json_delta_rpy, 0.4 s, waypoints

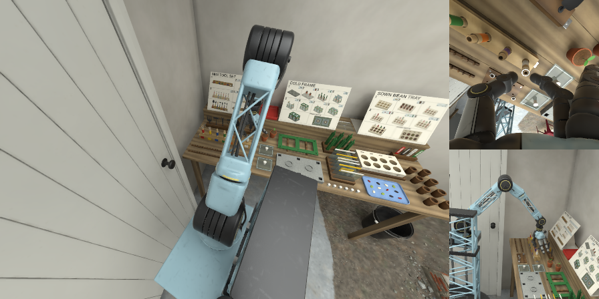R 184 -655 138, 0 0 -100, -75 -66 0, 24, tips 0 -25 176, 30 118 163, 0 22 178, -30 121 160. Base. Head -63 49. Camera -24 133 873, 30 -59 -75, -89 -45 0

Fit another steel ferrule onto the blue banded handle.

{"arm": {"position": {"x": -29.8, "y": 131.8, "z": -43.3}, "rotation": {"roll": 0.0, "pitch": 0.2, "yaw": 8.4}, "grip": 0.16, "thumb": {"thumb_x": 0.0, "thumb_y": -0.3, "thumb_z": -0.1}, "index": {"index_x": 0.0, "index_y": 5.8, "index_z": -5.4}, "middle": {"middle_x": 0.0, "middle_y": -0.2, "middle_z": -0.1}, "ring": {"ring_x": 0.0, "ring_y": 2.4, "ring_z": -2.5}}, "base": {"forward": -0.1, "left": 0.0, "turn_left": 0.0}, "head": {"pan": 0.1, "tilt": 0.0}}
